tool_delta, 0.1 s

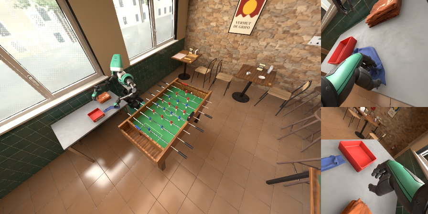R -1218 1273 1385, -5 99 -16, -30 -17 -94, 26, tips 15 26 124, 21 67 125, 4 68 125, -12 68 121, -28 70 109. L -871 1412 1322, -1 100 2, 99 1 -10, 39, tips 15 -20 124, 21 -74 125, 4 -74 125, -13 -74 122, -27 -76 109. Base. Camera 1436, -4 74 67, 100 6 0

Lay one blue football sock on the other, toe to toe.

R500500500500500500501t500499501i500501500m500501500r500500500l500500500 L500500502t500500500i500500500m500499500r500500500l500501500 B500500500
